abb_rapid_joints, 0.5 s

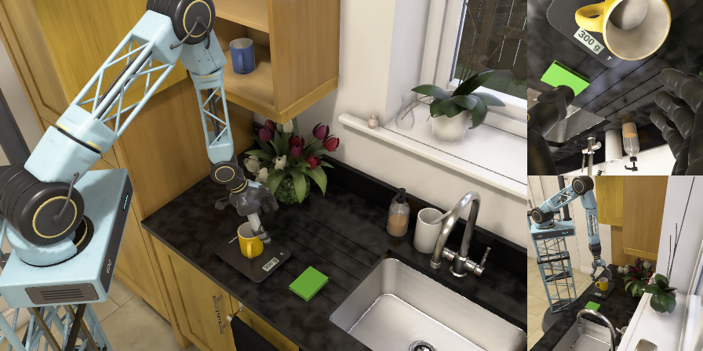R joints -45 56 0 123 -141 21 99, 503 365 172, 37 6 -93, 3 100 8, 103, tips 0 -64 176, 30 62 178, 0 62 178, -30 62 178. Torso joints 913. Camera 546 -774 1314, -2 77 -64, 100 -3 -8
MoveAbsJ [-45.4,55.6,0.4,123.4,-141.3,21.3,99.4], vmax, fine, tool0;
g_MoveTo 102.8;
Set_thumb [0.0,-64.0,175.9];
Set_index [30.3,62.1,178.5];
Set_middle [0.0,62.1,178.4];
Set_ring [-30.3,61.8,178.0];
Set_torso [912.5];

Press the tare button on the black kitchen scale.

MoveAbsJ [-49.4,57.0,-13.2,112.3,-131.7,-10.4,99.1], vmax, fine, tool0;
g_MoveTo 103.6;
Set_thumb [0.0,-64.4,175.8];
Set_index [30.3,61.7,178.5];
Set_middle [0.0,62.4,178.4];
Set_ring [-30.3,61.6,177.8];
